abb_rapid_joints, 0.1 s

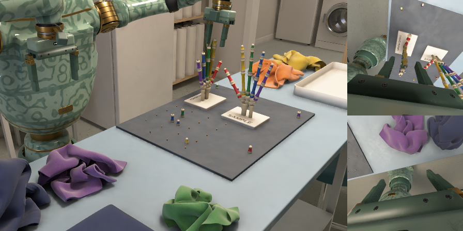R joints 125 44 -89 126 -104 115 -135, 381 -156 1040, 0 0 -100, 0 -100 0, 110. L joints 134 80 -103 90 -125 135 -126, 443 488 1045, 0 -17 -99, 100 2 -1, 55. Torso joints 242. Base. Camera 1238 -661 1391, -59 68 -43, 75 66 2
T_ROB_R: MoveAbsJ [125.5,44.0,-89.1,126.2,-104.3,114.9,-135.0], vmax, fine, tool0;
T_ROB_R: g_MoveTo 110.0;
T_ROB_L: MoveAbsJ [133.7,79.7,-103.1,90.1,-124.9,135.0,-125.7], vmax, fine, tool0;
T_ROB_L: g_MoveTo 54.5;
Set_torso [242.4];
Set_base [0.0,0.0,0.0];

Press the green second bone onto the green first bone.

T_ROB_R: MoveAbsJ [125.4,44.1,-89.2,126.2,-104.3,114.9,-135.1], vmax, fine, tool0;
T_ROB_L: MoveAbsJ [134.2,78.3,-102.0,92.2,-125.5,136.4,-123.1], vmax, fine, tool0;
Set_base [0.0,-0.2,0.0];
